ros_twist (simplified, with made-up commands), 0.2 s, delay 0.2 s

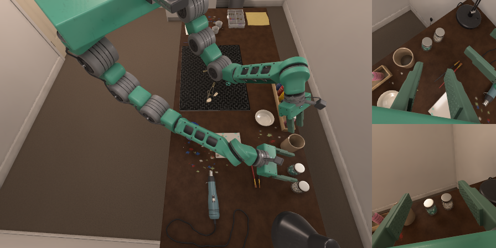R 760 84 266, 73 61 -31, 64 -77 0, 86. L 671 205 302, 57 -6 -82, -11 -99 0, 39. Base. Camera 629 -300 948, -37 26 -89, 64 76 -4

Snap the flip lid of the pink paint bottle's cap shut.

right_twist: {linear: {x: 0.000, y: 0.000, z: 0.000}, angular: {x: 0.00, y: 0.00, z: 0.00}}
right_gripper: {position: 0.086}
left_twist: {linear: {x: 0.000, y: 0.000, z: 0.000}, angular: {x: 0.00, y: 0.00, z: 0.00}}
left_gripper: {position: 0.039}
cmd_vel: {linear: {x: 0.000, y: 0.000}, angular: {z: 0.52}}
